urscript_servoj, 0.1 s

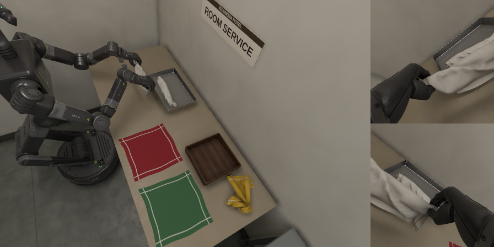R joints 46 12 -31 92 9 -83 31, 609 -116 938, 17 0 -99, 99 0 17, 0, tips 16 45 122, 21 60 125, 4 59 124, -13 54 122, -27 56 109. L joints 45 12 -31 93 8 -83 31, 606 116 938, 17 0 -99, -99 0 -17, 0, tips 15 -49 120, 20 -60 126, 3 -57 124, -13 -52 122, -28 -54 110. Torso joints 307. Base. Camera 354 -1014 1875, 31 47 -82, 89 -45 8
servoj([0.7945, 0.2154, -0.5479, 1.6033, 0.1568, -1.4431, 0.5432]) # right
rq_move(255) # right
set_thumb([0.016, 0.045, 0.122]) # right
set_index([0.021, 0.060, 0.125]) # right
set_middle([0.004, 0.059, 0.124]) # right
set_ring([-0.013, 0.054, 0.122]) # right
set_little([-0.027, 0.056, 0.109]) # right
servoj([0.7805, 0.2094, -0.5356, 1.6208, 0.1429, -1.4542, 0.5398]) # left
rq_move(255) # left
set_thumb([0.015, -0.049, 0.120]) # left
set_index([0.020, -0.060, 0.126]) # left
set_middle([0.003, -0.057, 0.124]) # left
set_ring([-0.013, -0.052, 0.122]) # left
set_little([-0.028, -0.054, 0.110]) # left
set_torso([0.307])
set_base([0.000, 0.000, 0.0000])

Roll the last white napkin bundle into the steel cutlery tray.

servoj([0.8605, 0.2229, -0.5945, 1.4853, 0.1776, -1.3392, 0.5678]) # right
set_thumb([0.019, 0.066, 0.110]) # right
set_index([0.020, 0.042, 0.119]) # right
set_middle([0.004, 0.053, 0.121]) # right
set_ring([-0.013, 0.055, 0.122]) # right
set_little([-0.027, 0.057, 0.109]) # right
servoj([0.8457, 0.2194, -0.5796, 1.5040, 0.1634, -1.3435, 0.5607]) # left
set_thumb([0.019, -0.069, 0.110]) # left
set_index([0.020, -0.039, 0.117]) # left
set_middle([0.004, -0.051, 0.121]) # left
set_ring([-0.013, -0.053, 0.122]) # left
set_little([-0.028, -0.055, 0.110]) # left
set_base([0.000, 0.000, 0.0001])
